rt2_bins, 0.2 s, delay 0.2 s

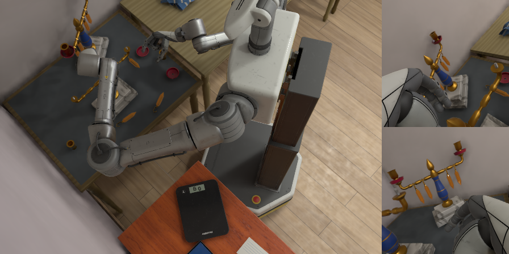R 534 -139 161, 36 76 -54, 91 -42 2, 42, tips 12 11 134, 16 92 136, 7 47 81, -11 43 72. L 665 50 296, 0 -1 -100, -67 74 -1, 43, tips 14 -21 134, 25 -81 135, 7 -80 135, -11 -81 132. Base. Camera -29 705 1702, 17 -34 -92, -95 -31 -7

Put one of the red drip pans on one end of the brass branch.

0 108 116 105 113 134 140 139 128 128 128 128 128 128 128 128 128 128 128 128 125 131 129 110 136 146 161 129 125 128 128 130 128 128 130 128 128 131 128 128 128 128
